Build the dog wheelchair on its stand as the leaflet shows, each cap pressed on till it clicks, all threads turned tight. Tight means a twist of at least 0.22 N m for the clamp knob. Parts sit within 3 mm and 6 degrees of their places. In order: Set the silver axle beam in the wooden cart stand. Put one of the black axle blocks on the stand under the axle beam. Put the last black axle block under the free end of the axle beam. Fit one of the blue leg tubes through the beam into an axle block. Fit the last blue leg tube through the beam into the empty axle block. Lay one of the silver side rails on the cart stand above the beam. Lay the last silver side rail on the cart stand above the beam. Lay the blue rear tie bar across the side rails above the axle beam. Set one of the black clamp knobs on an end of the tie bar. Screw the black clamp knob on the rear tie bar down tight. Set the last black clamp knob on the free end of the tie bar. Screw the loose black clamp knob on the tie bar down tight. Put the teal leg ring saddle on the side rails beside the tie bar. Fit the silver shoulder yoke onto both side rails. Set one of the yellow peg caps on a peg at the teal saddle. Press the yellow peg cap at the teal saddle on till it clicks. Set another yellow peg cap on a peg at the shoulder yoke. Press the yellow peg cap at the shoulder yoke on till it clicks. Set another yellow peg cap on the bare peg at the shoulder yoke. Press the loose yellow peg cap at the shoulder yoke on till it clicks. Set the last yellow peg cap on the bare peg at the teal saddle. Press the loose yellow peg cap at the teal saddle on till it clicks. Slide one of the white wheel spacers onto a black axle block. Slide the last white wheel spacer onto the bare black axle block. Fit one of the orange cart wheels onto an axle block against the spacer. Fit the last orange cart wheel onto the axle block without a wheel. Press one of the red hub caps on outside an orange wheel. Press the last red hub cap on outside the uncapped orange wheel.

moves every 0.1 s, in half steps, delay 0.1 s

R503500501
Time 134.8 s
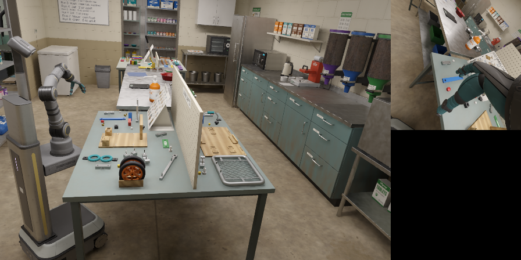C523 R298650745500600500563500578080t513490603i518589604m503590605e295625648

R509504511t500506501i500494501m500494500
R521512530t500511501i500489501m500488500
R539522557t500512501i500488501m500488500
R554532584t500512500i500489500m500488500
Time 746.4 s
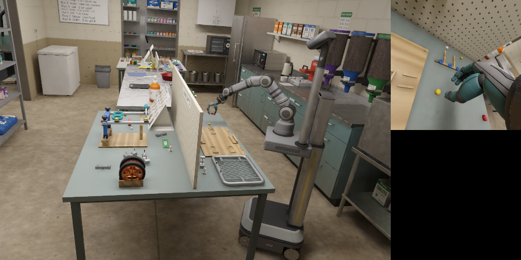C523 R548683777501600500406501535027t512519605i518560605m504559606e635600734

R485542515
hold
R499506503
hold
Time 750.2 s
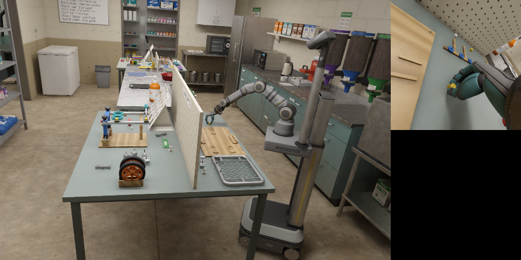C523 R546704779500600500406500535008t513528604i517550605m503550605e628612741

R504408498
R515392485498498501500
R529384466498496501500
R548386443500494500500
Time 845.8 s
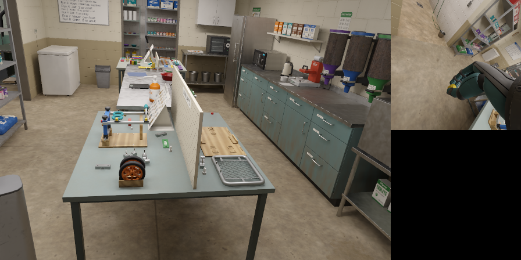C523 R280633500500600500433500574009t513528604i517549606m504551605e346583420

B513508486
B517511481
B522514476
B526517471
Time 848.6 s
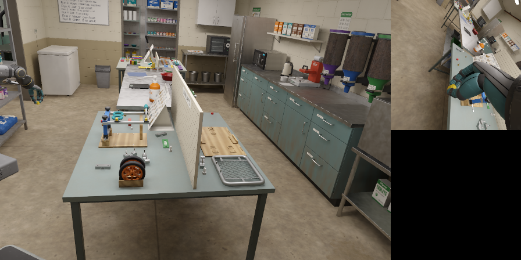C523 R289633639500600500536500593009t512528604i517549605m504551605e247583547

B559535435
B557534437
B554533440
B552531443
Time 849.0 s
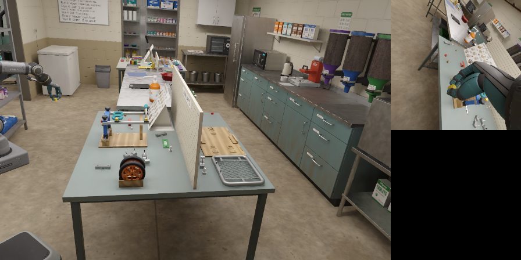C523 R305633658500600500553500585009t512528604i517549605m504551605e246583575

B549529447
B545528450
B541526454
Rt501507498 B538524457
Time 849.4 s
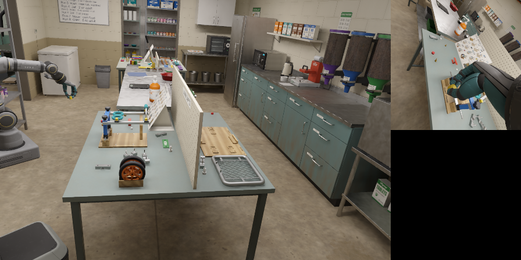C523 R319633670500600500564500577009t512528604i517549605m504551605e249583593

B534521462
B530519466
B526517471
B523514475
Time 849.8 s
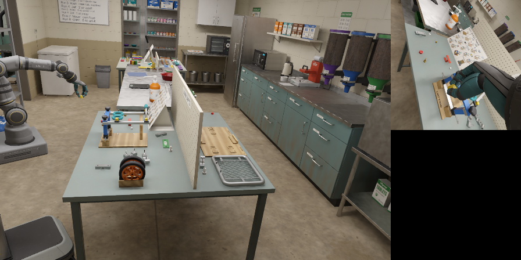C523 R333633679500600500573500568009t512528604i517549606m504551605e254583612

B518511480
B514509484
B509507489
B505504494
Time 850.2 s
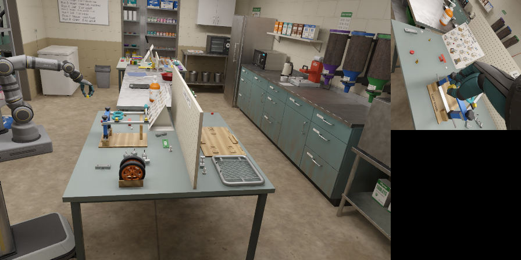C523 R340633682500600500577500564009t512528604i517549606m504551605e257583619

hold
hold
hold
hold
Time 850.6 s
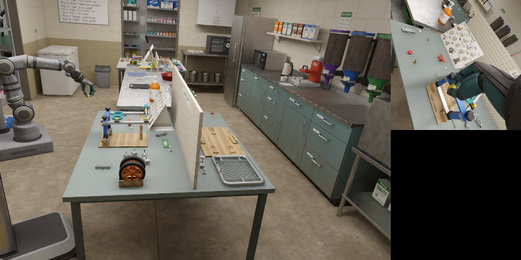C523 R341633682500600500577500564009t512528604i517549606m504551605e257583620

hold
R520506507
R543512515
R572520527
R595526536
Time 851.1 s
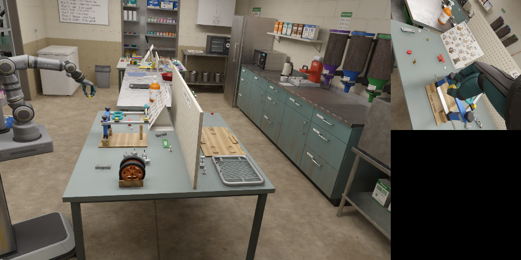C523 R344634684500600500577500564009t512528604i517549606m504551605e262582623

R611532543
R621534545t501508497i500496498
R623536546t501509497i500495498
R623536546t501510497i500494498m500496498
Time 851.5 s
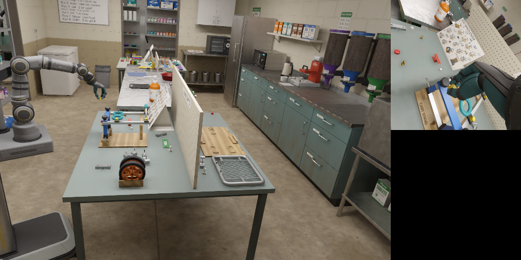C523 R359638690499600500577501564009t512528604i517549605m504551605e275582630

R615542543
R602546538i500495498
R572548527
R544546517
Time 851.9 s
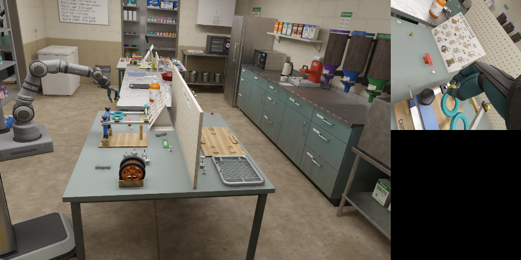C523 R380646698499600500577501564008t513528604i518548605m504551605e295589641

R520532507
Rt500506499i500497500m500497499
hold
hold
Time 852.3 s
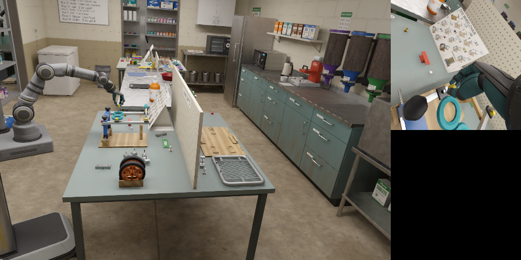C523 R383651699500600500577500564009t512528604i518549605m504551605e298591642

Rt501507498
hold
hold
hold
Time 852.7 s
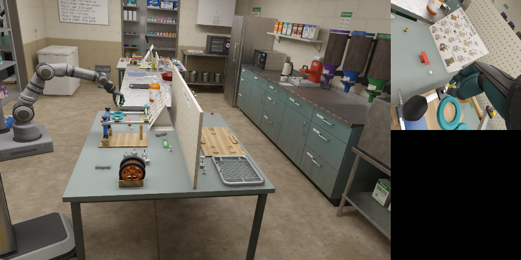C523 R383651699500600500577500564009t513528604i518549606m504551605e298591642

hold
R500502500
R500506500
R499512498
R499514498503500501500
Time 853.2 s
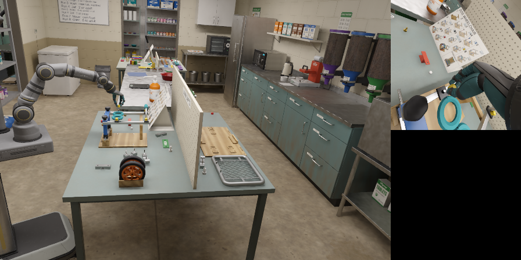C523 R383652699500600500577500564009t513528604i518549606m504551605e298591642

R499514498
R500514500
R500514500503500501500
R500516500
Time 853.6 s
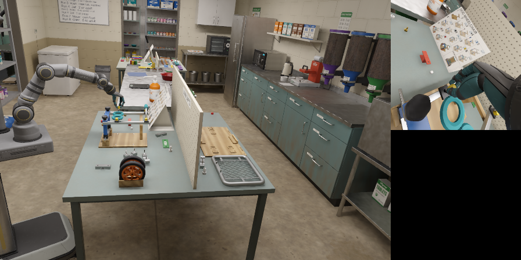C523 R383655699499600501577500564009t513528604i518549606m504551605e298591642

R501516497
R501514497
R502514499
R500514500
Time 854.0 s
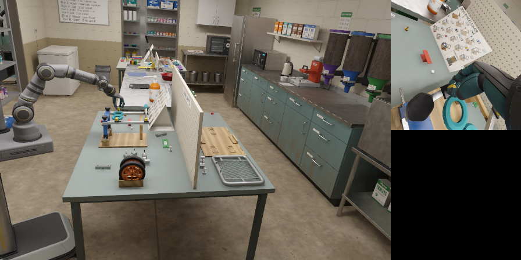C523 R383657699499600502577499564009t513528604i518549606m504551605e299591642

R500516500
R500514500
hold
Rt500507498i499496498
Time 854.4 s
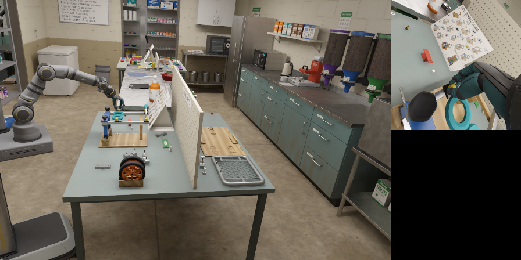C523 R383659699499600502577499564009t513528604i518548606m504551605e299591642

R502498499t500508498
R502498499m500496498
hold
hold
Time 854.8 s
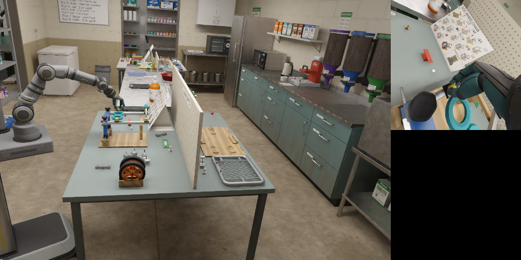C523 R383659699499600502577499564008t513528605i518548605m503551604e299592642

hold
hold
Rt500505498i500498499m500498499
Rt500501500i500499500m500499500
Rt500499500i500501500m500501500
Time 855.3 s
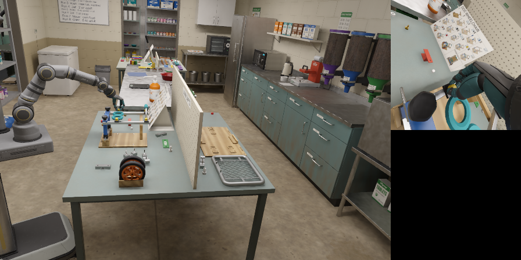C523 R383659699499600502577499564008t513528605i518548605m503551604e299592642

Rt500499500i500502500m500502500
Rt500498500i500503500m500503500
Rt500497500i500503500m500503500
Rt500492500i500509500m500508500
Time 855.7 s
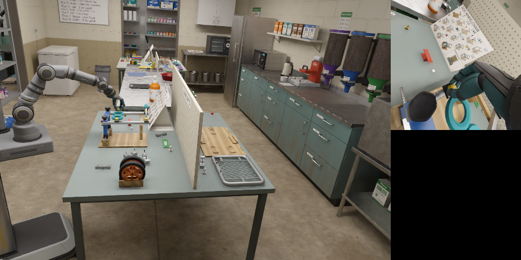C523 R383659699499600502577499564014t513526605i518551605m503553604e299592642

Rt500494500m500506501
hold
hold
Ri500501500
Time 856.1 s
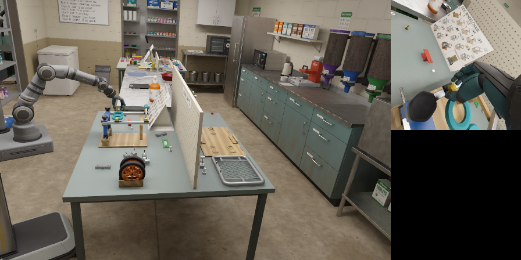C523 R383659699499600502577499564027t513519605i518559605m503560605e299592642

hold
R500494500
R500482500
R505472502
R516474506497500499500
R526482511
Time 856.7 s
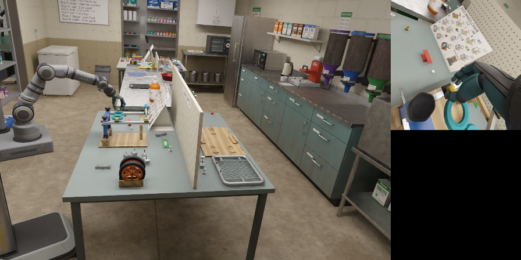C523 R383656699499600502577499564028t513519605i518559605m503560605e299592642

R532492515
R530498514497500499500
hold
hold
